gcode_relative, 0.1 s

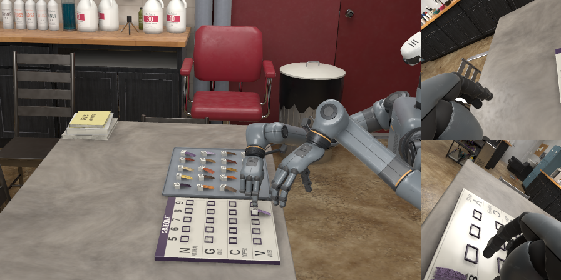R 553 137 827, -1 16 -99, 12 98 16, 22, tips 16 19 124, 26 73 125, 6 44 75, -13 40 66. L 434 442 1003, 0 0 -100, -71 -70 0, 96, tips 17 13 122, 29 -106 123, 6 -107 125, -18 -107 121. Base. Camera 423 1806 1633, 15 -93 -34, -98 -17 2

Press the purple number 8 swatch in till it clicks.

T1 G91 G1 X-0.1 Y0.1 Z-7.6 A0.0 B0.0 C0.0 S22.8
